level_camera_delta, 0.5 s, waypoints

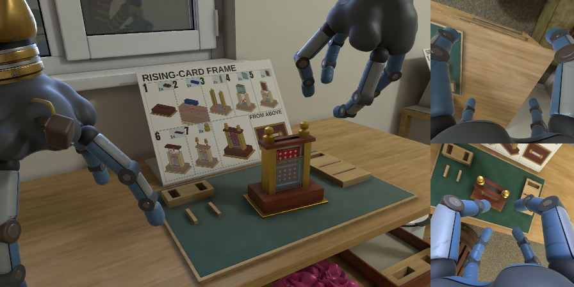R 203 120 555, -19 87 46, 98 18 7, 70, tips 0 -44 179, 45 -1 179, 0 45 179, -44 0 179. L -194 221 342, 8 99 6, -5 7 -100, 195, tips 0 110 179, 110 0 179, 0 -110 179, -110 0 179. Base. Camera 1127, -2 35 94, 100 5 0

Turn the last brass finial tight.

done
